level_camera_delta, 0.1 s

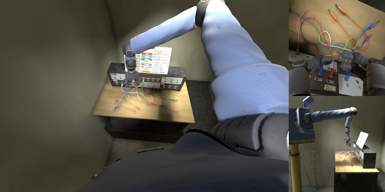R -102 662 626, -4 99 10, -99 -2 -17, 22, tips 0 -23 159, 15 21 160, -15 22 160. Head -19 53. Camera 853, 1 80 60, 100 -1 0

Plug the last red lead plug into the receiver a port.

R559509489504490502500t500499499i500500500m500500500 E501500
